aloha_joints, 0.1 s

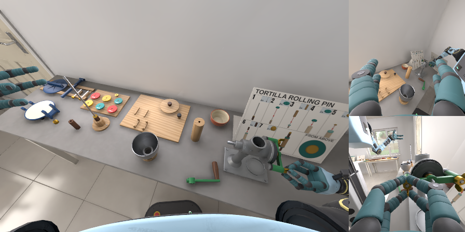R joints 28 93 -102 75 19 101 115, 224 -421 951, 34 94 0, 94 -34 -8, 0, tips 18 -8 130, 19 6 129, -19 9 131, -19 -4 130. L joints 3 50 37 100 -47 91 -128, 412 347 1231, 34 -94 -7, -90 -34 26, 112, tips 19 66 131, 19 -66 131, -19 -66 131, -19 66 131. Torso joints 750. Base. Camera 126 -5 1442, 61 -4 -79, -7 -100 0
[0.053, 0.877, 0.643, 1.750, -0.825, 1.582, -2.226, 1.00, 0.019, 0.066, 0.131, 0.019, -0.066, 0.131, -0.019, -0.066, 0.131, -0.019, 0.066, 0.131, 0.489, 1.617, -1.780, 1.315, 0.328, 1.763, 2.011, 0.00, 0.018, -0.008, 0.130, 0.019, 0.006, 0.129, -0.019, 0.009, 0.131, -0.019, -0.004, 0.130, 0.750, 0.000, 0.000, 0.000]

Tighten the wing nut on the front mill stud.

[0.053, 0.878, 0.642, 1.750, -0.825, 1.581, -2.226, 1.00, 0.019, 0.066, 0.131, 0.019, -0.066, 0.131, -0.019, -0.066, 0.131, -0.019, 0.066, 0.131, 0.475, 1.618, -1.765, 1.316, 0.327, 1.760, 2.338, 0.00, 0.018, 0.016, 0.115, 0.019, -0.024, 0.108, -0.019, -0.026, 0.105, -0.019, 0.027, 0.107, 0.749, 0.000, 0.000, 0.000]
